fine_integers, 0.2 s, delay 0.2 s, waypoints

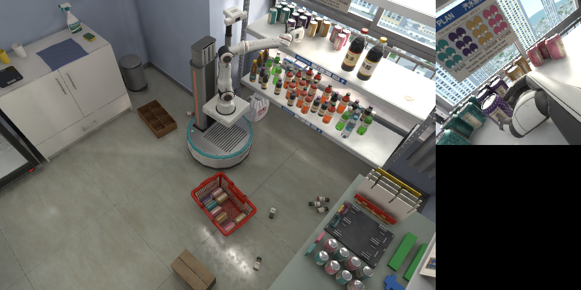R 233 567 1145, -67 66 -34, 70 71 0, 45, tips 21 34 176, 34 100 178, 9 99 178, -14 57 94, -31 55 85. Base. Camera 1055 -1310 2333, -37 46 -81, 77 64 1
23325,56675,114472,-7469,-18055,-5184,4483,2134,3360,17632,3377,10002,17840,888,9944,17818,-1396,5673,9420,-3059,5539,8484,0,0,0

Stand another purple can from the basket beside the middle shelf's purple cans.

21992,57980,114480,-7483,-18044,-5217,4399,2144,3420,17618,3372,9874,17870,884,9914,17779,-1387,5675,9380,-2993,5546,8452,-23,-25,4
